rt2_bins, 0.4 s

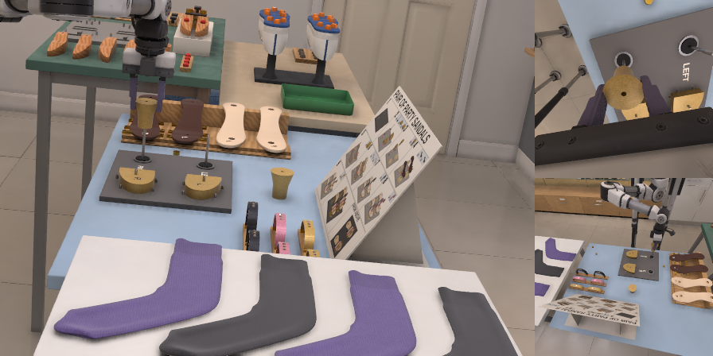R 560 36 145, 0 0 -100, 100 0 0, 47. Base. Camera 703 -1860 687, 7 94 -34, 99 -3 12

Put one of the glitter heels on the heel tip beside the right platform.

0 128 128 122 128 128 128 169 128 128 128
